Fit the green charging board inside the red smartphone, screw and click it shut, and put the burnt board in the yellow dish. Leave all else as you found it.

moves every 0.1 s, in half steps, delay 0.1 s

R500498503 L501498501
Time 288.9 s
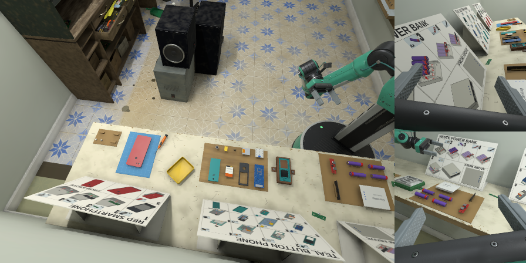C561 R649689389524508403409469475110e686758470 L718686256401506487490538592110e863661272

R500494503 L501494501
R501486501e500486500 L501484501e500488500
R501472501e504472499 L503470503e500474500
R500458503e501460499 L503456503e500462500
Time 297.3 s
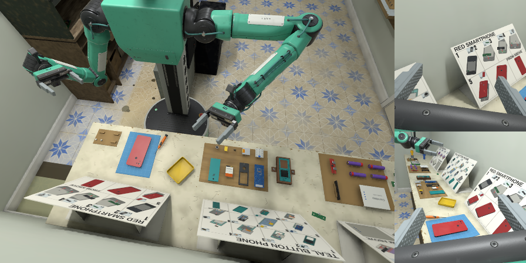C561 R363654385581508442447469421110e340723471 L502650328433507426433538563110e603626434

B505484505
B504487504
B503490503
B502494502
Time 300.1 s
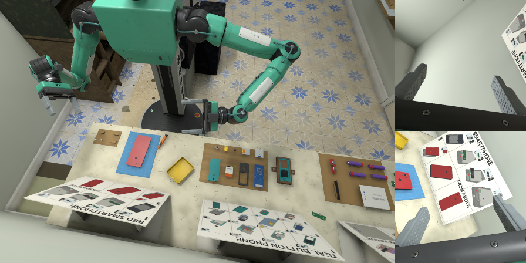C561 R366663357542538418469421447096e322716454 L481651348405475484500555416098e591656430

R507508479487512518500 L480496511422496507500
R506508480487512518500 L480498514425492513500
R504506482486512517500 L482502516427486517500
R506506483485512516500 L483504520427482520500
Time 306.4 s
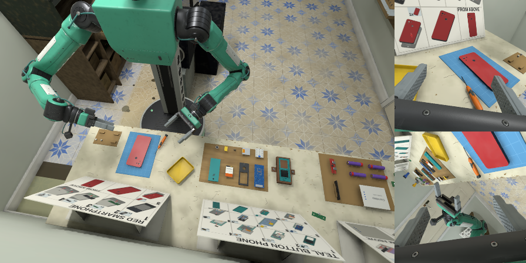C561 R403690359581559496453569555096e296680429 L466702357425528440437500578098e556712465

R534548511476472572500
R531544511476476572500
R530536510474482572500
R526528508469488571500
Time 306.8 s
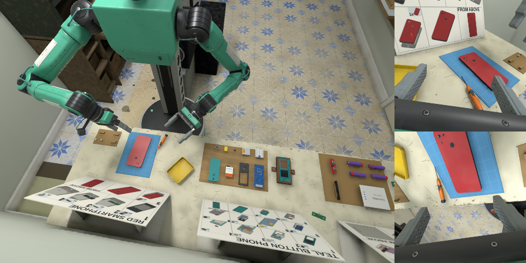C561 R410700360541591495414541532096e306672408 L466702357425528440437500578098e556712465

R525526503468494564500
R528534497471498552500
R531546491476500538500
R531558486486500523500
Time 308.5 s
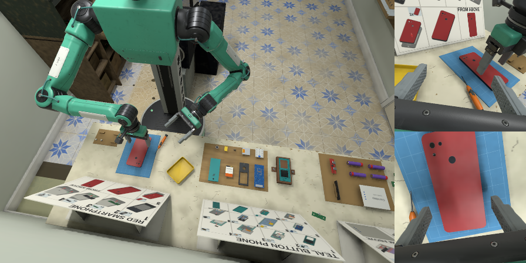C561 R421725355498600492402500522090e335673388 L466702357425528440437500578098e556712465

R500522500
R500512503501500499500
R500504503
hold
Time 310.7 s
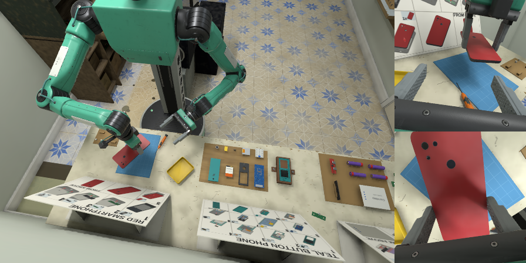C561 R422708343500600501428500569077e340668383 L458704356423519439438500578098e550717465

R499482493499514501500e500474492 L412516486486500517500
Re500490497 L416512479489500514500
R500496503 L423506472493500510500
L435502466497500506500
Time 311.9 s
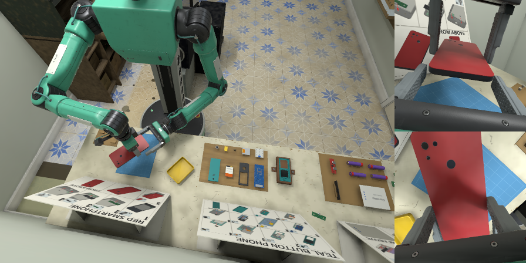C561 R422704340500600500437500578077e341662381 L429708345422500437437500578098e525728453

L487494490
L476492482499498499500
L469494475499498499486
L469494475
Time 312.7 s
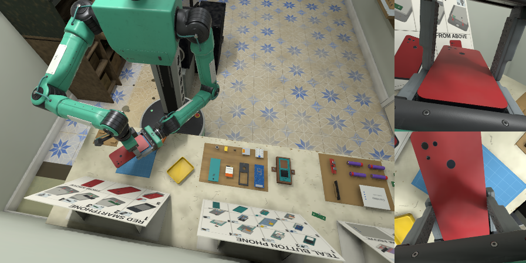C561 R422704340500600500437500578077e341662381 L421707338423500436436501577084e513731448

hold
hold
L500496503
hold
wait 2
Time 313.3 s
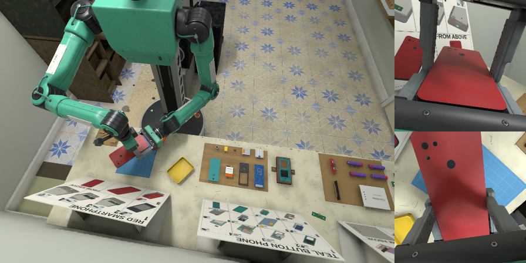C561 R422704340500600500437500578077e341662381 L421706338423500436436501577084e513731449

L500500503
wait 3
L499498501500500500476
hold
hold
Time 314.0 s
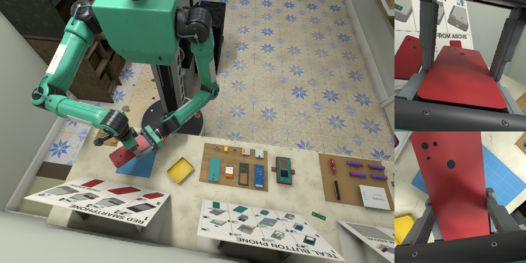C561 R422704340500600500437500578077e341662381 L421707338423500436436501577084e513731449

L500498503
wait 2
R500494500
R500492500
R500488500
R499484501
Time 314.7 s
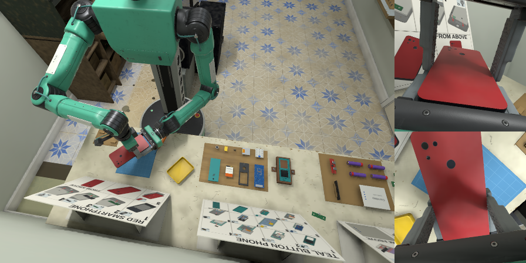C561 R422703340500600500437499578077e341662381 L421706338423500436436501577075e512731449

R499476501 L500502503500500500500
R501472501
R500478503
R500486503
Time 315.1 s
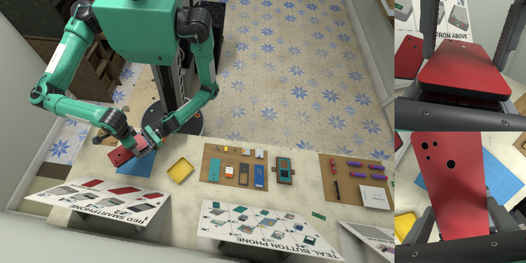C561 R422699340500600500437500578077e341660380 L421707338423500436436500577075e513731449

hold
R500496503
hold
hold
R483498503500502500500e480486503
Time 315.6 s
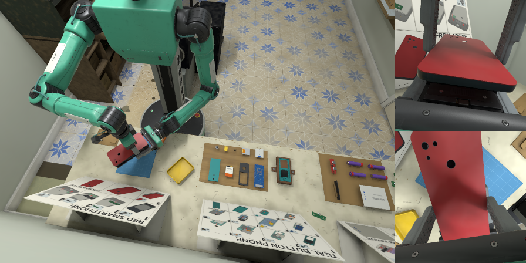C561 R422698340500600500437500578077e341660380 L421707338423501436436500577075e513731449

R462498502500506500500e458472509
R426496500500512500500e436478522
R400496499500516500500e418490537
R383494499500520500500
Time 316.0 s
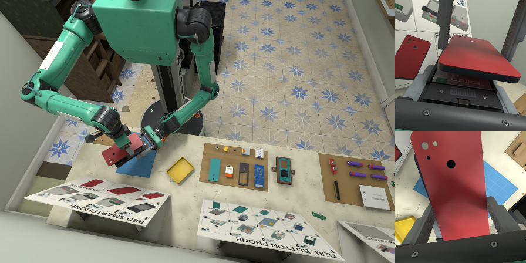C561 R414698340500600500441500581077e333656382 L421707338423500436436500577075e512731449

R380494499500520500500
R381496501500520500500
R387502501500518500500
R407524500501516501500
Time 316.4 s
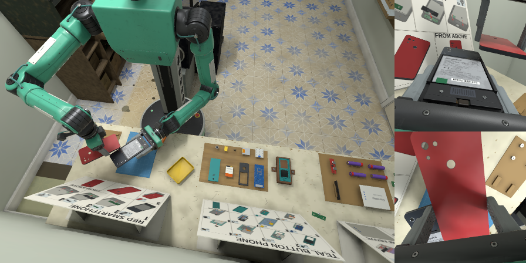C561 R389697339500600500453501588077e315655393 L421707338423500436436500577075e513731449

R432552500501512501500
R465584499 L501498501
R489606500
R501612501
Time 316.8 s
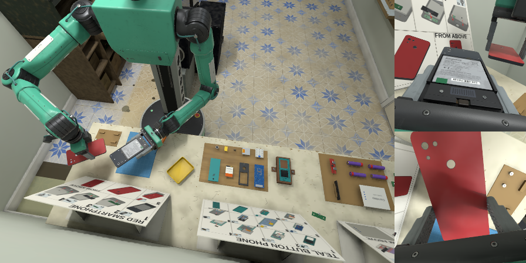C561 R374708339500600500461500592077e306658401 L421707338423501436436501577075e512731449

R503600503
R503572503
R501544501
R501520501499500499500
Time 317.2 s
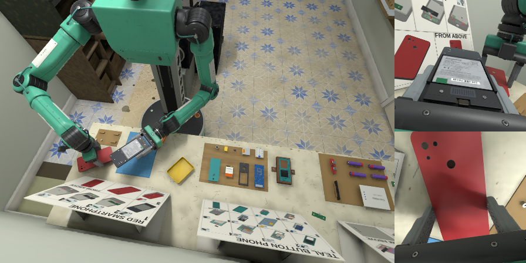C561 R373729339500600501461499592077e308668403 L421707338423501436436500577075e512731449

R501508501
hold
hold
R501496501500500500500
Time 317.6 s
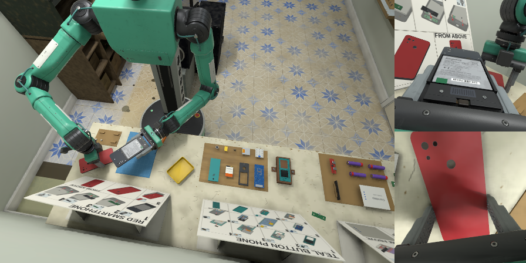C561 R373732339500600499461501592077e308669404 L421707338423501436436500577075e512731449

hold
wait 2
R501498501500500500514
R501500501500500500513
hold
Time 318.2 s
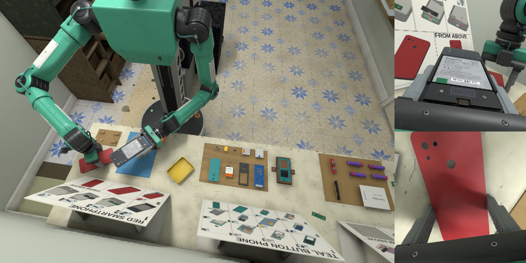C561 R374732338500600500461501592091e308669404 L421707338423500436436500577075e512731449

hold
hold
R500490503
R500478503
R501456501
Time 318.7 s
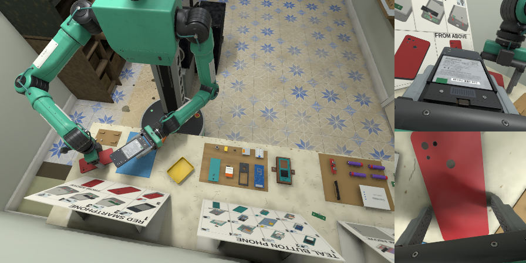C561 R373730339500600500461500592090e308668404 L421707338423500436436500577075e512731449

R501432501
R504410501501500501500
R510400501500498503500
R528406500497494506500
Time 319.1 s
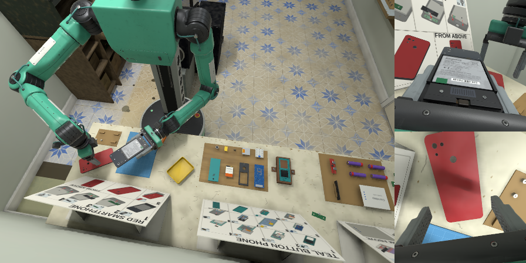C561 R374716338500600500461500592090e307664403 L421707338423500436436500577075e512731449

R548422497496490510500
R575442495494486514500
R593458494490484518500
R606468492489482520500e586464430
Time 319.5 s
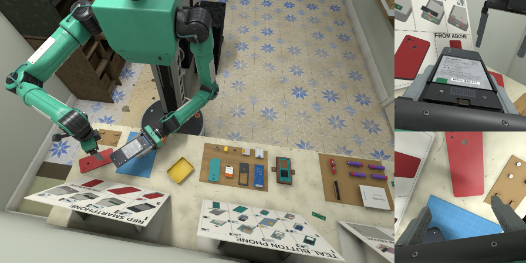C561 R386701337492600496453500588090e313657394 L421707338423501436436500577075e512731449

R607472491489480520500e596444429
R599474491489480520500e590442440
R586478495492482517500e585442451
R564482498493488513500e568452466
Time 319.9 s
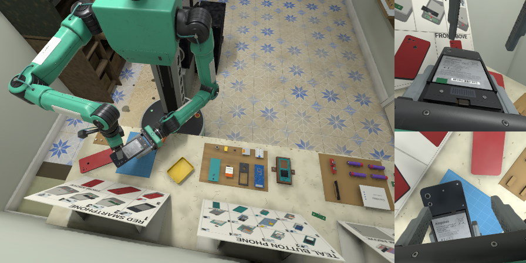C561 R408695335479597485441499581090e332647381 L421707338423500436436500577075e512731449

R541488498494492509500
R520494500
hold
hold
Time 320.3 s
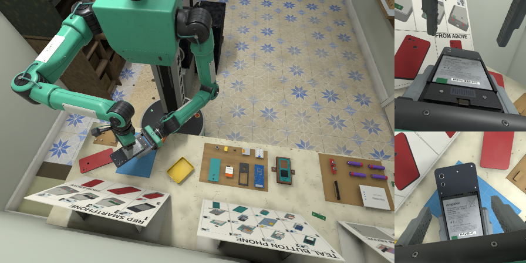C561 R416694335474595482437498578090e342640376 L421707338423500436436500577075e512731449

hold
R501512501
R501528501
R501540501
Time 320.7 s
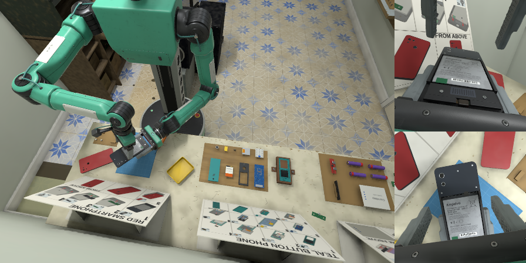C561 R416696335475595482437498578090e343642376 L421707338423500436436500577075e512731449

R500542503499500499500
R500530503
R499514501
R500504503
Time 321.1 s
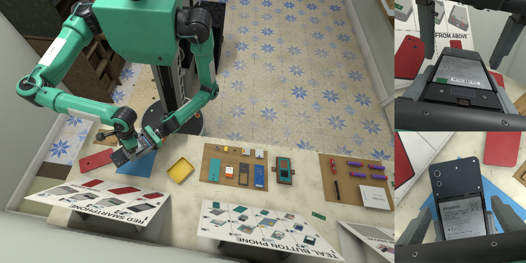C561 R416703334475595481437499578090e343645376 L421707338423500436436500577075e512731449

hold
hold
hold
R499498501500500500470
hold
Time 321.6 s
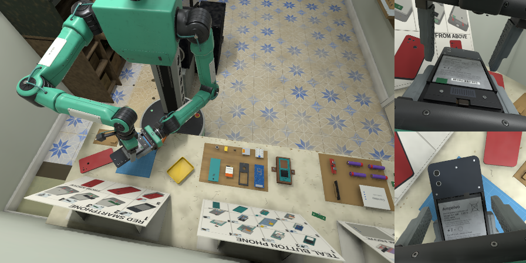C561 R416703335475595481437499578088e343645376 L421707338423500436436500577075e512731449

hold
hold
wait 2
L500498503500500500519
hold
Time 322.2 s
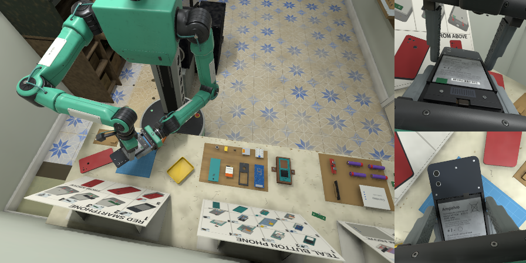C561 R416703335475595481437499578074e343645376 L421707338423500436436500577077e512731449

L500498503
hold
L507498507
L518498518
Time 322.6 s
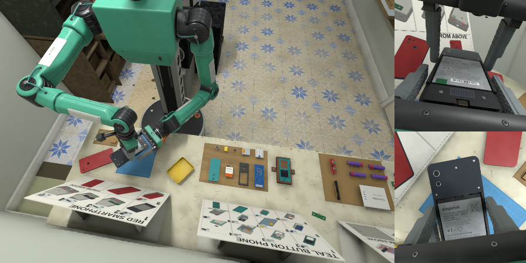C561 R416704334475595481437499578074e343645376 L421707339423501436436500577094e513731449

L540498534
R503498503 L562498551
R503506506500492500500 L582496553503502494500
R504520513500482500500 L591494542510504484500
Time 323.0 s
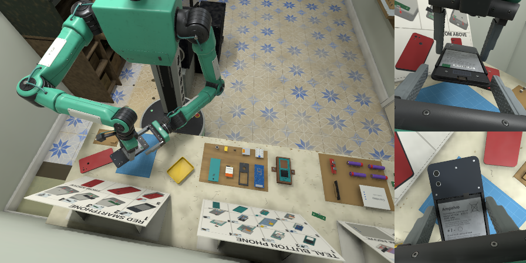C561 R416704335475595481437499577074e343646376 L431707346423501436436500577094e521730455

R503538520499470499500 L592490521517508474500
R506556528499456499500 L593488502525512463500e590462454
R509566531499446499500 L595484490528514457500e601450420
R511570534500444497500 L595484487528516455500e601438403
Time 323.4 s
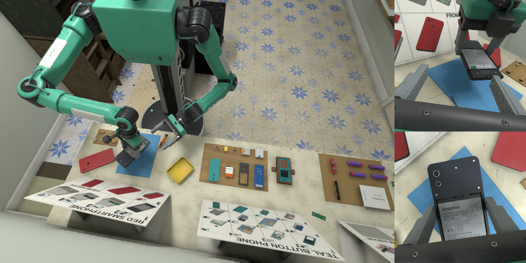C561 R417714339481595475419499558074e340649378 L451705350422526443442502581094e539723457

R510566532501448499500 L583486490524518453500
R507556530500456500500 L564486493514518452500
R504542521499470499500 L547486493504520450460
R501528513499484499500 L534488497498524451460
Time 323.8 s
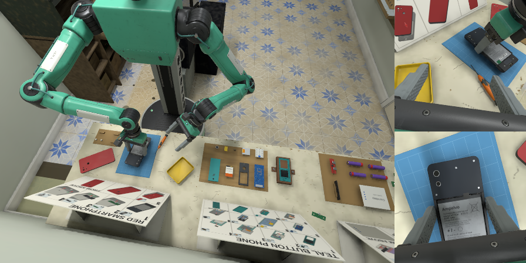C561 R420727345491595470403499526074e336654380 L468702348431559459454507588093e559710438

R499514504 L528490497495526451460
R499506501 L525490497493528451472
L525488497493528451500
L525488497493526451500
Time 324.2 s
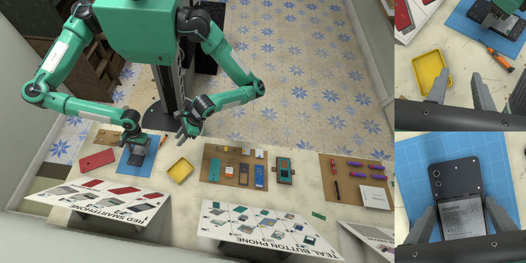C561 R420731345493595470402500522074e336657381 L474700347449580468477524595034e566697421

L525488497494524452500
L521490498494524455500
L518490498496522462500
L513492499496516473500
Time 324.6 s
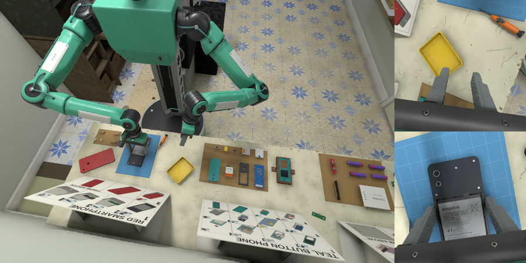C561 R420731345493595470402500522074e336657381 L480698346476593472507531595034e565687404

L506494500499508484500
hold
hold
hold
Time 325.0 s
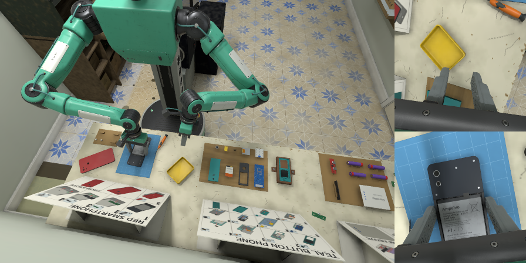C561 R420731345493595470402500522074e336657381 L480697346481594472512531594034e564685402

hold
hold
L497498503
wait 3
R499502501501500499516
hold
hold
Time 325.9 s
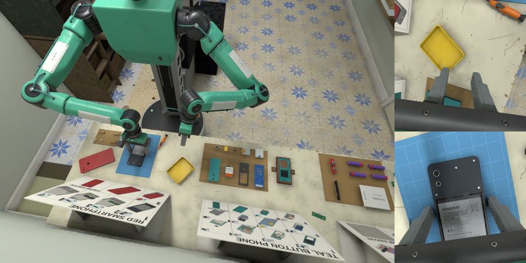C561 R420731345493595470402500522090e336657381 L480697346481594472512531594034e564685402

R497500503
R497494503 L493500504497506497492
R497482503 L489504506499516493500
R490462504 L476510510499532487500e482504482
R477446509 L463516514498552482500e472504472
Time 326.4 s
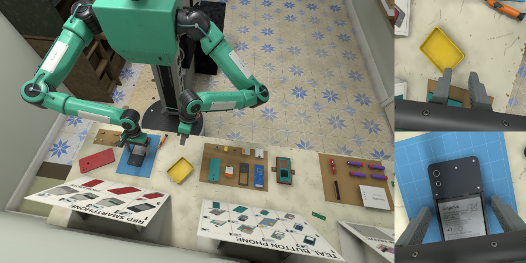C561 R420729346493595470402500522090e335656381 L479698346482594472518531593026e564685401

R458436517497498500500 L452524520498572476500e463500461
R434436524e434454524 L442530524500588472500e464478445
R414440530499496501500 L436532524501598470500e463468438
R400448533499496501500 L436532524504600473500
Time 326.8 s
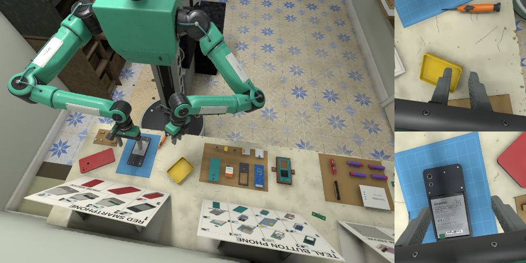C561 R409716349494595469402500521090e321645387 L468704350487597482572522566026e555682390

R396454537500496500500 L438534526507600476500
R394454539500496500500 L437534527507602479500e446474444
R394454536497496500500 L441530523508596483500e447470445
R394454536497496500500 L449526520510584487500
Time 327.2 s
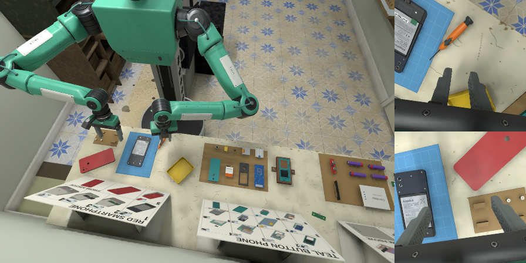C561 R387705356495594468401500517090e300639403 L454712355495600493600505499026e544677378

R400456536499496501500e421466599 L460520517508566491500
R412460532 L473512513506544494500
R434470524 L487506507503524497500
R456480516500498500500
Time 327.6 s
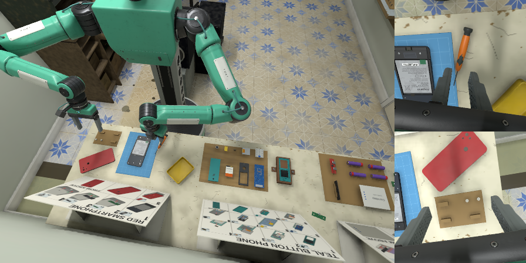C561 R368698362496594466401501515090e287634419 L447716357500600499591500459026e538677374

R477488509
R493494504
L501498501500500500500
hold
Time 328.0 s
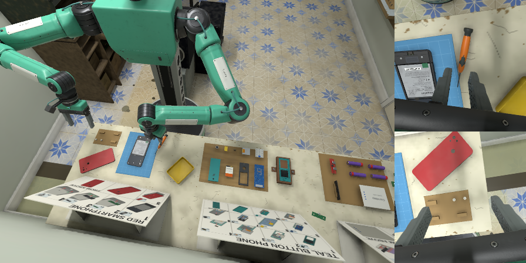C561 R362695364496594466401501514090e283633427 L446716357500600500590500456026e537677373

hold
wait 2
R504498501 L504500501
hold
hold
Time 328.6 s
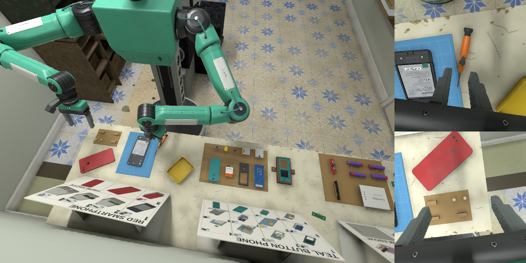C561 R362695364496594466401501514090e283633427 L447716357500600500590500455026e537677373

hold
L500506494500500500490
L494518486
L489534475
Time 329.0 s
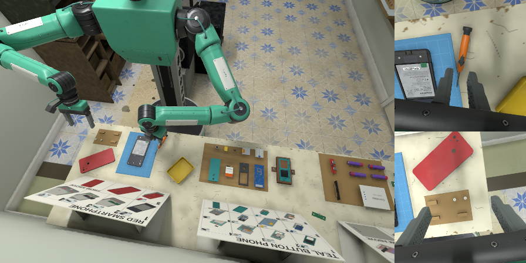C561 R362695364496594466401501514090e283633427 L447717356500600500590500456016e537677373

L486544466499500501500
L486548463
L487544468499498501500
L490534479
